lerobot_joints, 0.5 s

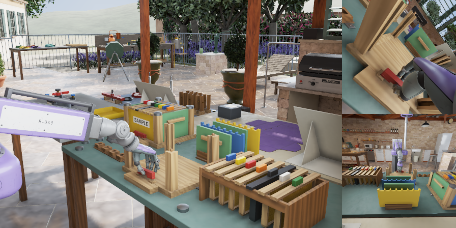R joints -5 71 26 -11 -33 6, 646 41 831, 4 -12 -99, 100 8 3, 12, tips 15 36 121, 21 64 122, 4 62 125, -12 77 120, -28 79 107. Torso joints 691. Base. Camera -97 -996 1398, 63 74 -25, 76 -65 0
{"j1.pos": -5.0, "j2.pos": 71.3, "j3.pos": 26.0, "j4.pos": -11.3, "j5.pos": -32.8, "j6.pos": 5.6, "grip.pos": 13, "thumb_x.pos": 14.6, "thumb_y.pos": 35.9, "thumb_z.pos": 121.5, "index_x.pos": 21.1, "index_y.pos": 63.5, "index_z.pos": 122.5, "middle_x.pos": 4.1, "middle_y.pos": 61.9, "middle_z.pos": 124.6, "ring_x.pos": -12.4, "ring_y.pos": 76.9, "ring_z.pos": 119.8, "little_x.pos": -27.8, "little_y.pos": 79.0, "little_z.pos": 107.0, "t1.pos": 690.6, "forward.pos": 0.0, "left.pos": 0.0, "turn_left.pos": 0.0}

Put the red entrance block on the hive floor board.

{"j1.pos": -3.8, "j2.pos": 70.7, "j3.pos": 26.1, "j4.pos": -5.9, "j5.pos": -31.8, "j6.pos": 1.9, "grip.pos": 0, "thumb_x.pos": 14.3, "thumb_y.pos": 45.5, "thumb_z.pos": 118.0, "index_x.pos": 20.6, "index_y.pos": 59.2, "index_z.pos": 122.0, "middle_x.pos": 4.4, "middle_y.pos": 56.5, "middle_z.pos": 122.7, "ring_x.pos": -12.4, "ring_y.pos": 76.7, "ring_z.pos": 119.7, "little_x.pos": -27.7, "little_y.pos": 79.0, "little_z.pos": 107.3, "t1.pos": 690.6, "forward.pos": 0.1, "left.pos": 0.0, "turn_left.pos": 0.0}
